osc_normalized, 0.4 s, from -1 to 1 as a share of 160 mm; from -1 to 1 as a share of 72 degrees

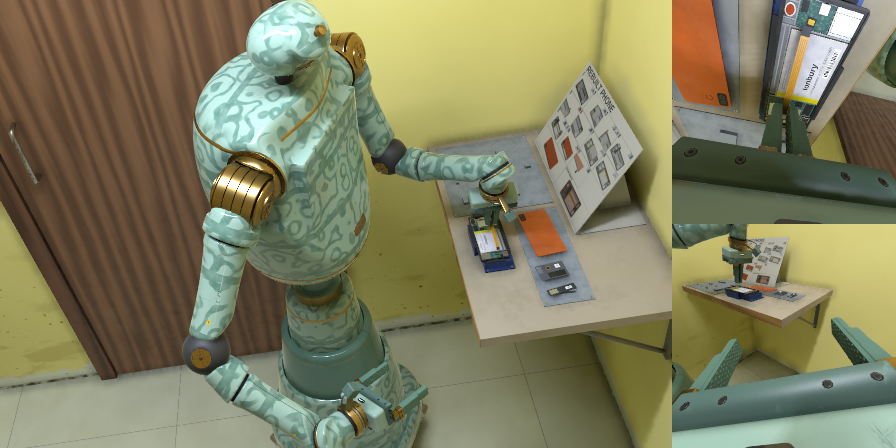R 323 -270 911, 46 88 -7, 87 -43 24, 110. L 372 271 887, -11 23 -97, -89 -45 0, 6. Base. Camera 741 -1170 2285, -36 64 -68, 92 37 -14

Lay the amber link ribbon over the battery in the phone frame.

[0.000, 0.000, 0.000, 0.000, 0.000, 0.000, -1.00, 0.002, -0.027, -0.021, 0.005, 0.000, 0.000, 0.93, 0.000, 0.000, 0.000]
